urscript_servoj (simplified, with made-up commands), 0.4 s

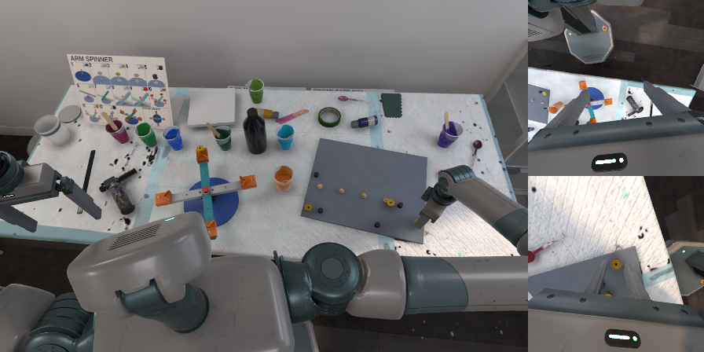R joints 85 106 -113 109 82 -64 -33, 286 -662 61, 0 1 -100, -62 78 1, 40. L joints 140 60 -91 137 -42 100 -99, 303 274 485, 0 0 -100, 0 100 0, 128. Torso joints 726. Base. Camera -55 -139 1098, 51 -3 -86, -18 -98 -7
right: servoj([1.4884, 1.8426, -1.9743, 1.9102, 1.4289, -1.1088, -0.5789])
right: rq_move(175)
left: servoj([2.4399, 1.0530, -1.5944, 2.3906, -0.7337, 1.7376, -1.7346])
left: rq_move(0)
set_torso([0.726])
set_base([0.000, 0.000, 0.0000])

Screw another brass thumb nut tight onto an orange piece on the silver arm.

right: servoj([1.4754, 1.8286, -2.0004, 1.8991, 1.4178, -1.0663, -0.5705])
set_base([0.000, 0.000, 0.0004])
